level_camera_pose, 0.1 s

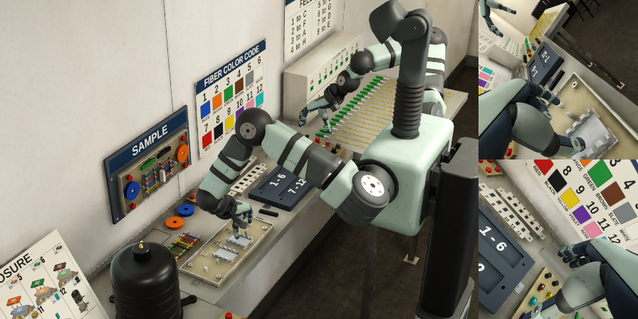R 218 1017 1864, 0 100 -1, -85 0 52, 81, tips 13 -10 103, 18 89 104, 3 90 105, -11 90 102. L -15 1149 1516, 6 99 11, -52 13 -84, 36, tips 12 -7 105, 13 -76 105, 5 -36 62, -8 -34 55. Base. Camera 1194, -1 52 85, 100 2 0
R555754716500600499415500552081t500500500i500500500m500500500r500500500 L496787629506599511448513416036t500500500i500500500m500500500r500500500 B500500500

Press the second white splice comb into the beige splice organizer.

R554754716 L497788631510598517449519416034t500501500i500504500
